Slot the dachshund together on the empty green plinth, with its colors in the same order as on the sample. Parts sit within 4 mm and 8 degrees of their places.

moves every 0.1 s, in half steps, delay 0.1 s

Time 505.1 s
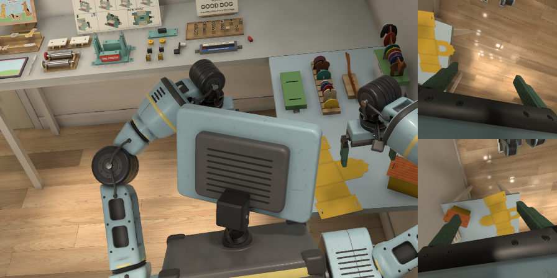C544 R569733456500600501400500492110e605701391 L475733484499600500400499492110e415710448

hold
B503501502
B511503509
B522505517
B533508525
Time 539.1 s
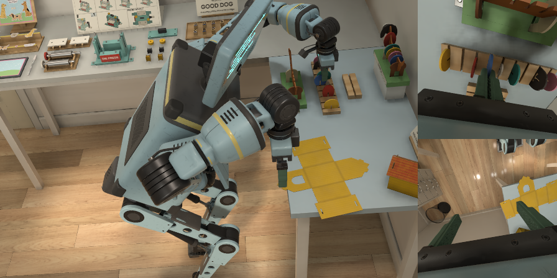C544 R515733456501600500502500600110e447701427 L567790610501600500500500600003e514746668

L417444489e470474518
L420452488e471474516
L441482491e478490515
L466512495
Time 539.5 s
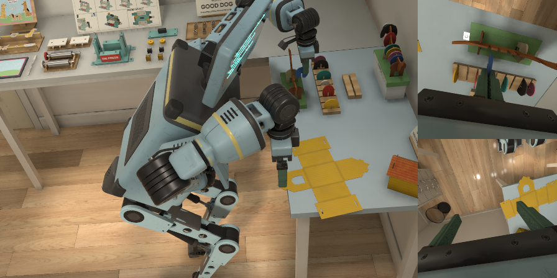C544 R515733456501600500502500600110e447701427 L550779608501600500500500600003e508741672

L488518498
L498506499
hold
hold
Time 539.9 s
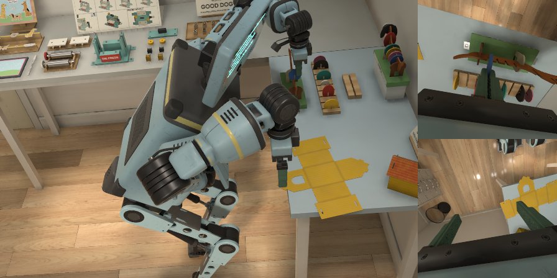C544 R515733456501600500502500600110e447701427 L547782608500600500500500600003e507742673

L498506499
L498514499
L500518500
L500520500
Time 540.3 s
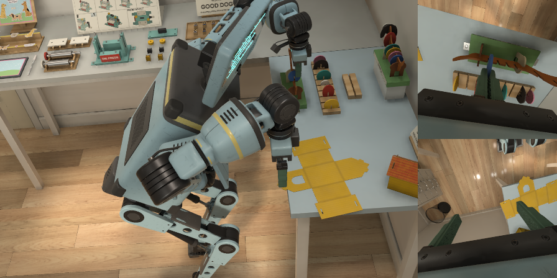C544 R515733456501600500502500600110e447701427 L547784608501600500500500600003e507743673

L500522500
L500524500
L500526500
L500526500
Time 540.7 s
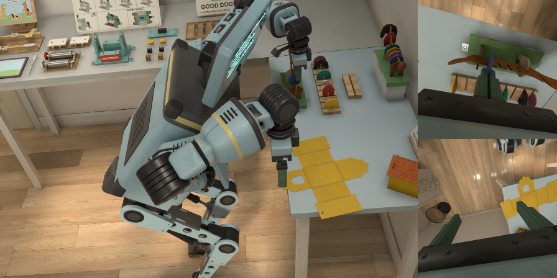C544 R515733456501600500502500600110e447701427 L547789608501600500500500600003e508746674

L500524500
L500524500
L500520500
L500516500
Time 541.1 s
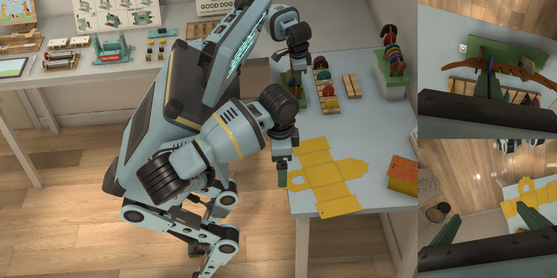C544 R515733456501600500502500600110e447701427 L547794608500600500500500600003e508748674

L500510500
hold
hold
L500500500
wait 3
L500500500500500500510
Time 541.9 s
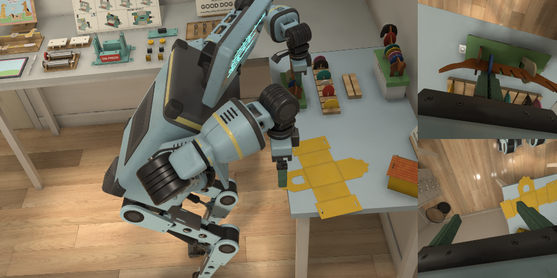C544 R515733456501600500502500600110e447701427 L547794608500600500500500600003e508748674

L500500500500500500509
hold
hold
L500490500
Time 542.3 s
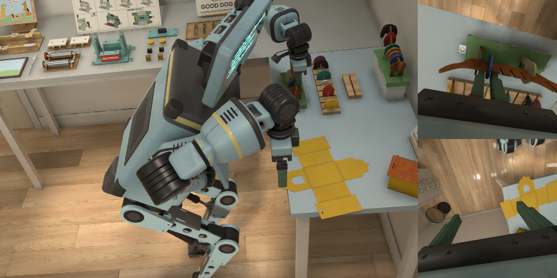C544 R515733456501600500502500600110e447701427 L547794608500600500500500600012e508748674

L500466500
L505446507
L517436527
L532446549
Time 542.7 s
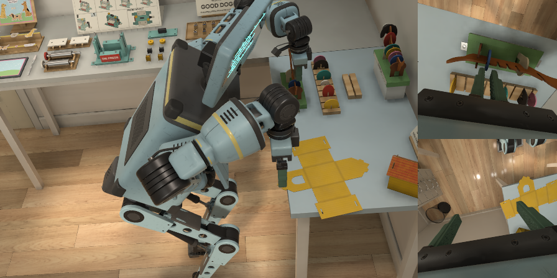C544 R515733456501600500502500600110e447701427 L549784610501600500500500600012e507745674

L548482571e481502515
L556512585500500500503e482514516
L559524589e485520515
L559526589e490516510
